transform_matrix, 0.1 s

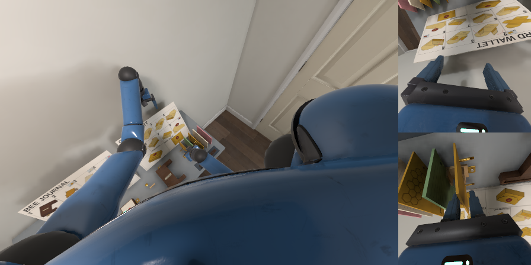R 399 -65 102, 54 20 -82, -41 91 -5, 24. L 642 81 337, 0 0 -100, 0 100 0, 94. Base. Camera 90 -23 951, 43 -17 -89, -37 -93 0
right matrix: -0.737 -0.407 0.540 0.399 -0.358 0.912 0.198 -0.065 -0.573 -0.047 -0.818 0.102; gripper: 0.024
left matrix: -1.000 0.000 -0.001 0.642 0.000 1.000 0.000 0.081 0.001 0.000 -1.000 0.337; gripper: 0.094
base: 0.000 0.000 0.000

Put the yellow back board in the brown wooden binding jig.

right matrix: -0.737 -0.407 0.539 0.399 -0.359 0.912 0.198 -0.065 -0.572 -0.048 -0.819 0.102; gripper: 0.000
left matrix: -1.000 0.000 0.000 0.642 0.000 1.000 0.000 0.080 0.000 0.000 -1.000 0.337
